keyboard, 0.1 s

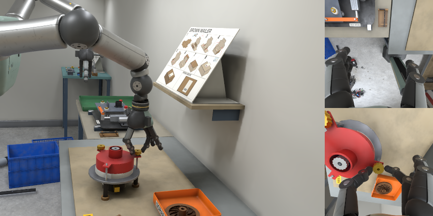R -54 414 1067, 1 100 0, 78 -1 62, 27, tips 0 -24 145, 23 83 143, 0 21 146, -23 85 143. L -376 259 1629, 0 100 0, 24 0 -97, 126, tips 0 76 145, 23 -74 147, 0 -74 147, -23 -74 147. Base. Camera 572, 2 23 97, 100 -8 0

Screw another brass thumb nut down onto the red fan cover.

R> f1 q13 index 0 1 -2 ring 0 2 -1
